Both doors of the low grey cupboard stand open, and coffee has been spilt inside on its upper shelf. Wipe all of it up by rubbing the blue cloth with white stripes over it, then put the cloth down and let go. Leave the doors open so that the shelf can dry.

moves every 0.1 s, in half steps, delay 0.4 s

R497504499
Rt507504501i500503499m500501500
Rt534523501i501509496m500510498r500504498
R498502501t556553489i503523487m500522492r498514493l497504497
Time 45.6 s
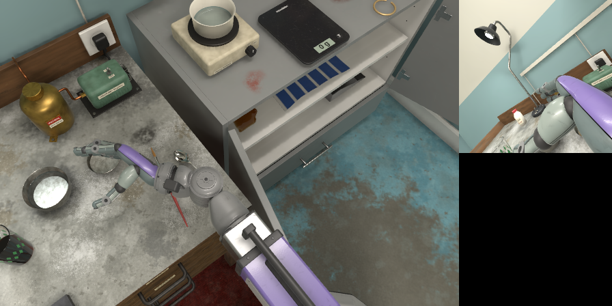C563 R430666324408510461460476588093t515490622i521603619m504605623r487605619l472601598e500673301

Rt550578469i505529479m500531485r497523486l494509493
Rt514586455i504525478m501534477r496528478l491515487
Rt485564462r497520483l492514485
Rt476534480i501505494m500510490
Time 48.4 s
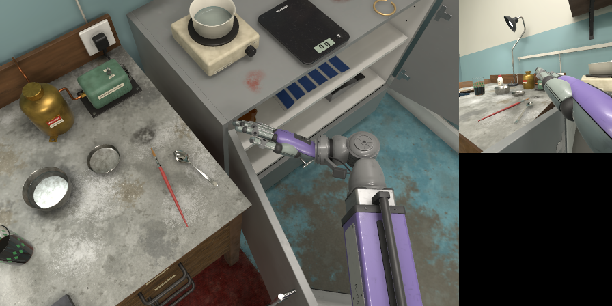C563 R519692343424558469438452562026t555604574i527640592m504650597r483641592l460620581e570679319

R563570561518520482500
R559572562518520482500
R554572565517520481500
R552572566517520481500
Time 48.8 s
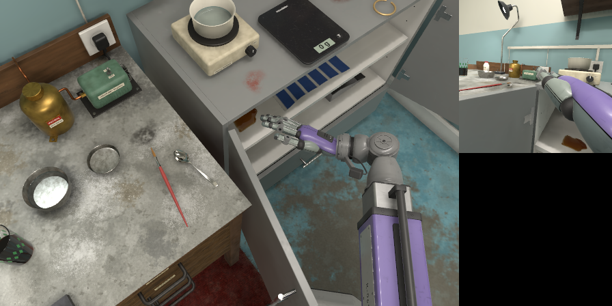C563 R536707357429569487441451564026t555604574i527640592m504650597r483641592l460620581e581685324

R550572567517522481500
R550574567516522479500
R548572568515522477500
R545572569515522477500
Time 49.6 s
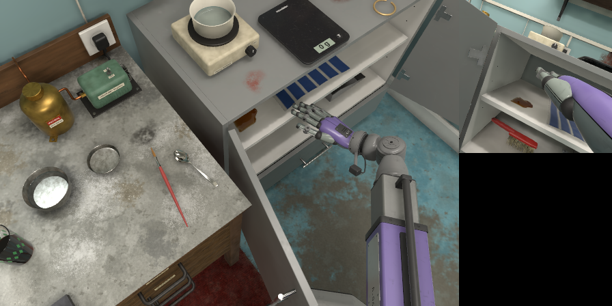C563 R558737386451584522447451569026t555604574i527640592m505650597r482641592l460620581e592702334

R522538540509516482500
R515528531507512488500
R506516517505508491500
hold
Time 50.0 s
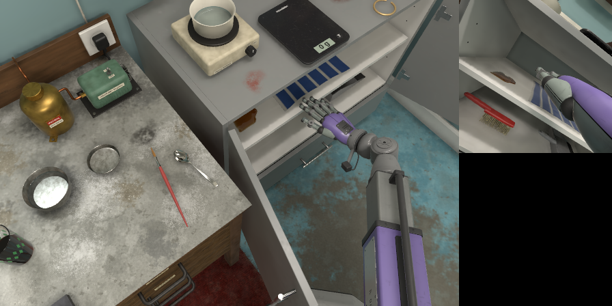C563 R567749398468588536450453573026t555604574i527640592m505650597r482641592l460620581e592711339

R498502501
hold
hold
hold
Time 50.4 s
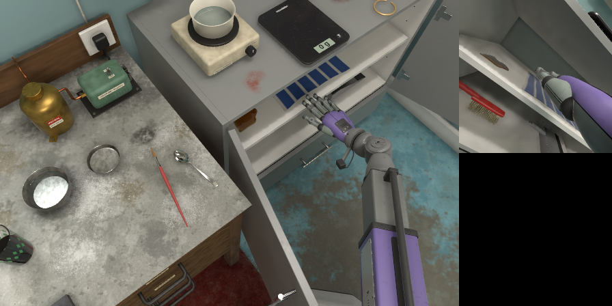C563 R569752402474589539451454574026t555604574i527640592m505650597r482641592l460620581e591713341

hold
R497500499
hold
hold
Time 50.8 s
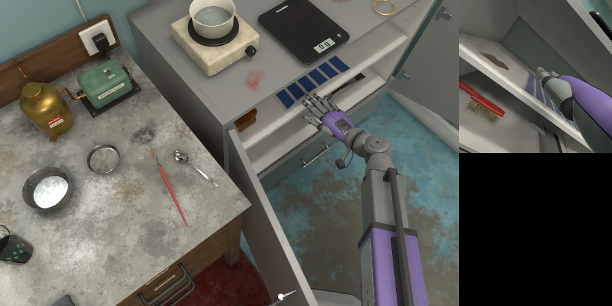C563 R569752402475588539451453574026t555604574i527640592m505650597r482641592l460620581e591714341

R497502499
R496506515
R493514541500504500500
R490522571497506499500
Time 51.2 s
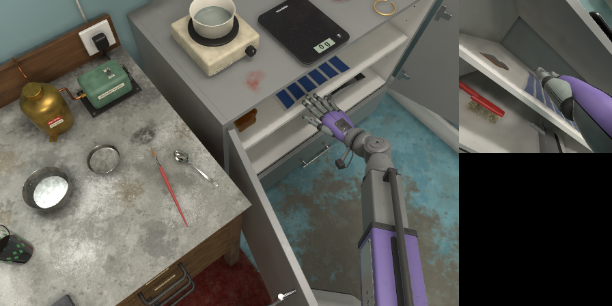C563 R569752402475588539451453574026t555604574i527640592m505650597r482641592l460620581e591713341

R487530593496508497500
R488532604496510497500
R487534606499512498500
R485536607499510498500
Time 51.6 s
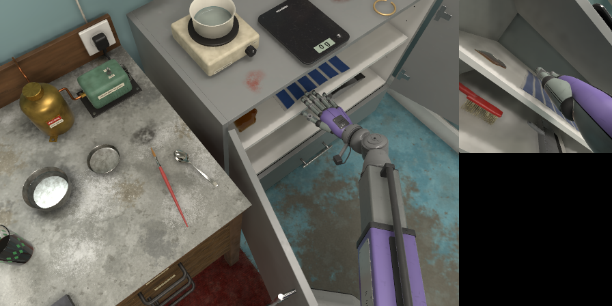C563 R568754410475589539453454575026t555604574i527640592m505650597r482641592l460620581e589716348

R486534605499510498500
R489532588499508498500
R492536562499506498500
R494536534501504497500
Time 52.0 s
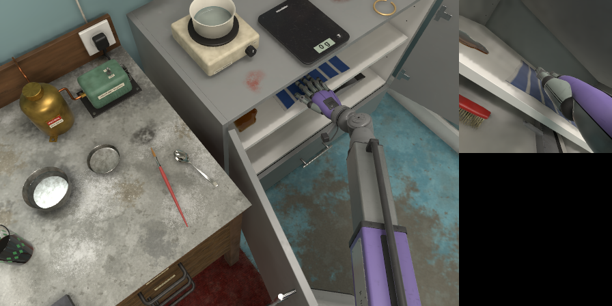C563 R566761431479590538458457580026t555604574i527640592m505650597r482641592l460620581e586721368

R496532520502504499500
R498520510
R497512504
R497508499
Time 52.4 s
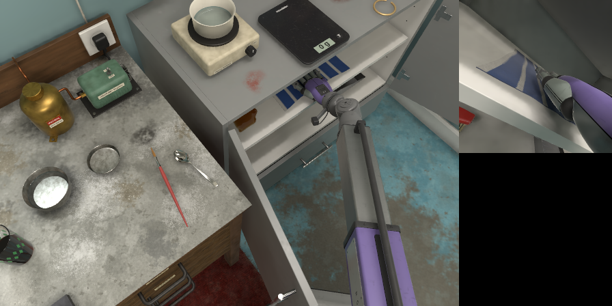C563 R564768445482591538461458582026t555604574i527640592m505650597r482641592l460620581e583727382

R499506498
R500506500
R500506500
R499506498
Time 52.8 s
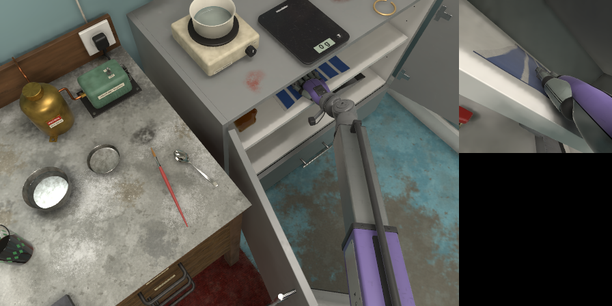C563 R564772447482591538462458582026t555604574i527640592m505650597r482641592l460620581e582730383

hold
Ri499500500
Rt501500501
hold
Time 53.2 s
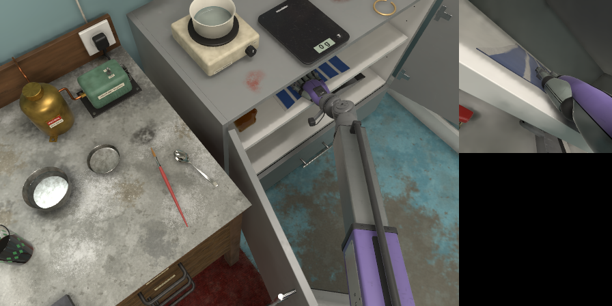C563 R564772447482590538462457582026t555604574i527640592m505650596r482641592l460620581e582731383

R498506492m500499501
R496506478501496497500
R492506457501494497500
R491506440500492500500t501499501
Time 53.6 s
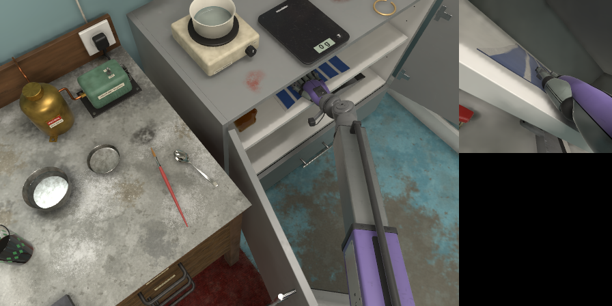C563 R564772446482591538462457582026t556604574i527640592m505650596r482641592l460620581e582731383

R488506430500490500500i501500501
R489508427499490498500
R488508430499490498500t502499501
R486508435499490498500m500499502
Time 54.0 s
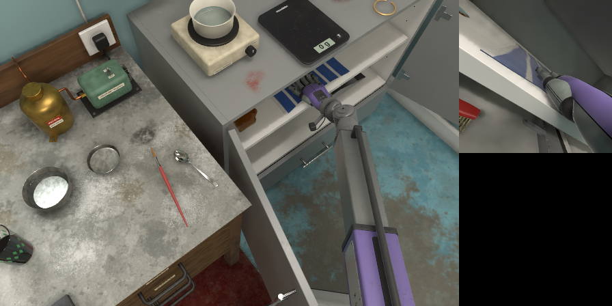C563 R563772439481590538459457581026t555604574i526640592m504650596r482641592l460620581e583731376

R478508446501490497500
R467508456499490498500t503498502i500499500r500500501
R458508465499490498500
R456508470499490498500
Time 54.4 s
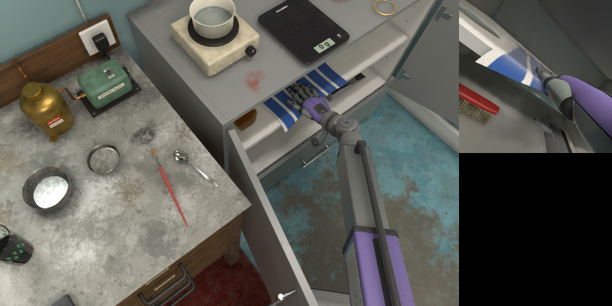C563 R561772425478590537454457578026t555605574i527641592m504650596r482642592l460620581e583730364

R455508471499490498500t501498502i500499500
R455508471499490498500t502498502r500500499
R455508471499490498500
R455508471499490498500r500499500
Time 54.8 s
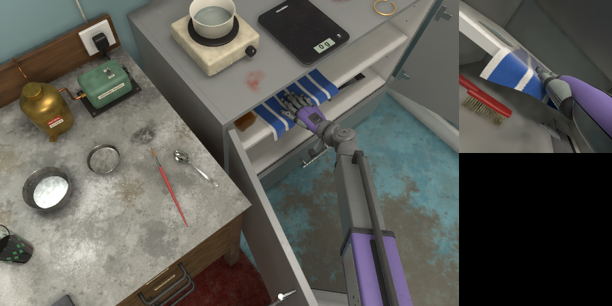C563 R552772417476590536449457574026t555605574i527641592m504650597r482642592l460620581e578730358

R455510471498490496500t503497502i500499501r500500501
R456508473498492496500m501498501
R455508471499492498500
R455510471501490497500t504497503
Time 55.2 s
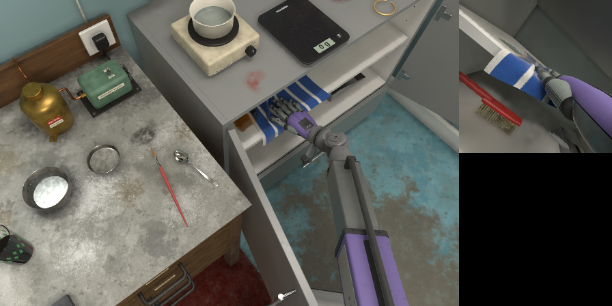C563 R545772412473590534445457571026t555604574i527640591m504650597r482642592l460620581e573730354

R455510471500490496500r500500499
R453508472500490496500i500499502m501498502r500499500
R453510472498490496500m501498503
R456510473499490498500i500499503
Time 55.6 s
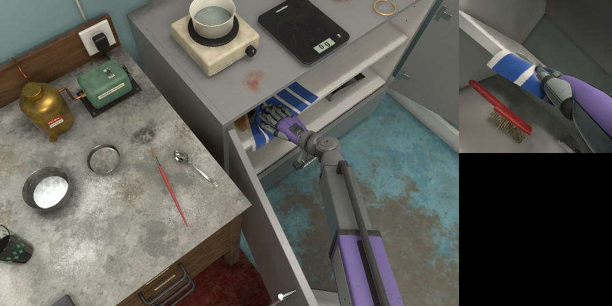C563 R536772406472590533441457568026t555604574i527640592m504650596r482642592l460620581e567730351

R455510471501490497500i500499502
R452508470500490496500m501499502r500500501
R454508469500490496500i501499501r500500501
R455510471498490496500
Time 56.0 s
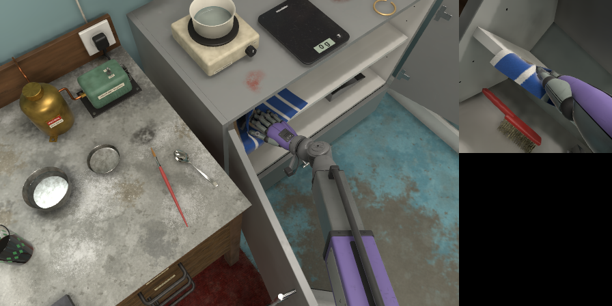C563 R527772400469590531437457565026t556604574i526640592m504650597r482641592l460620581e561730347

R468510484
R484510503
R504508522501500497500i501499500
R522508536500504496500i501499500m500498502
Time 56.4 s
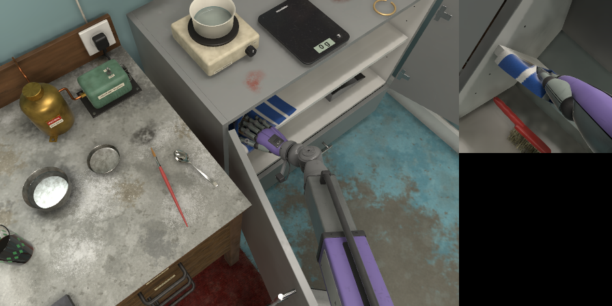C563 R518772395468590529433457561026t556604574i526640592m504650597r482642593l460620581e555730344

R533508546500508496500
R540508550498510496500t498499503
R541508551499510498500t497499503i499500500m498499501
R541508553501510497500t496500503i499499501
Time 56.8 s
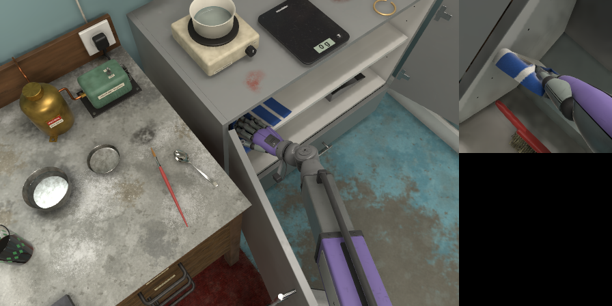C563 R519772398468590529434457561027t559603574i528640593m506650597r482641593l460620581e555730347

R522506540i499500501
R492506520499500498500t496500502
R462508499499496498500t496500502i500501500m499499501
R445508487499492498500
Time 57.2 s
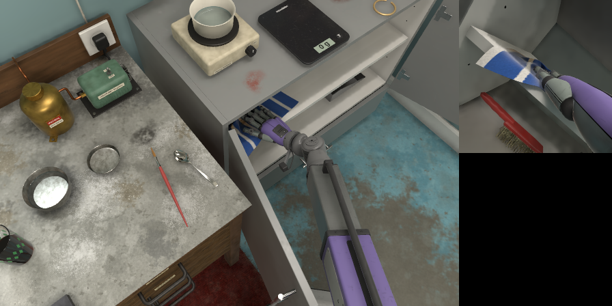C563 R527772408470590531437457565027t558603574i527640592m505649597r483641593l460620581e561730354

R438508477501490497500
R435508476501490497500t502499501i500500499
R447508483499492498500
R462510500t503498501m501500501
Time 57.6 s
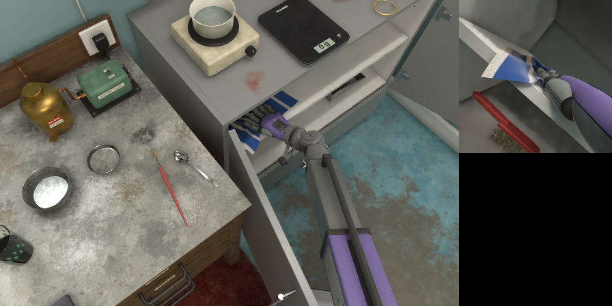C563 R522772410469590530436457564026t553604575i527640592m503649597r482641593l460620581e557730356

R488508521501500497500t504498501m502500501
R514508538500506496500i500499500
R533508549498508496500
R539508552499510498500t499499501m500500499
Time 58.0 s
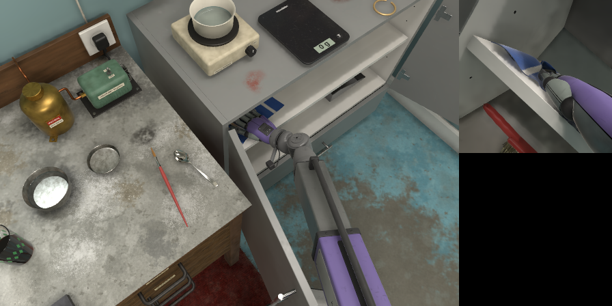C563 R512772407468590529433457560026t554604575i527641592m503650597r482641593l460620581e550730356

R537508553501510497500
R529506550501510497500t497500502i500500501
R503506534499504498500t497500502i500499502
R470508506499496498500t496500502i500500501m499500499
